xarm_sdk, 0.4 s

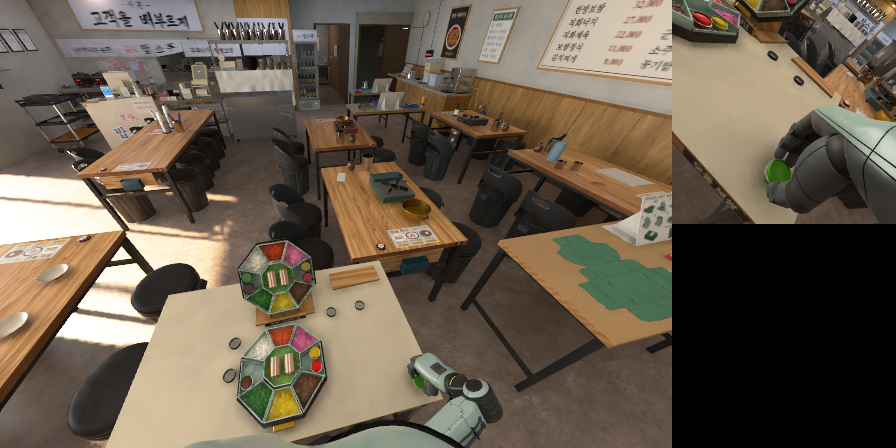R 474 -29 837, 0 -1 -100, 46 89 -1, 32, tips 20 30 149, 31 81 150, 8 81 150, -13 48 80. Base. Head 38 40. Camera 97 52 1764, 60 47 -64, 61 -79 0
arm.set_servo_cartesian([474.3, -28.7, 837.3, -179.5, 0.2, 152.9])
arm.set_gripper_position(236)
arm.move_thumb(19.7, 29.8, 148.7)
arm.move_index(30.8, 81.2, 149.9)
arm.move_middle(8.4, 80.7, 150.2)
arm.move_ring(-13.5, 48.2, 80.1)
base.move(0.0, 0.0, 0.0)
head.move(37.9, 40.0)

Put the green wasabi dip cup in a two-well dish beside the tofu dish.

arm.set_servo_cartesian([474.2, -28.7, 837.2, -179.5, 0.2, 152.9])
arm.set_gripper_position(120)
arm.move_thumb(19.6, 36.1, 147.8)
arm.move_index(30.8, 80.5, 149.8)
arm.move_middle(8.3, 78.2, 149.2)
arm.move_ring(-13.5, 48.2, 76.1)
base.move(0.3, 0.0, 0.0)
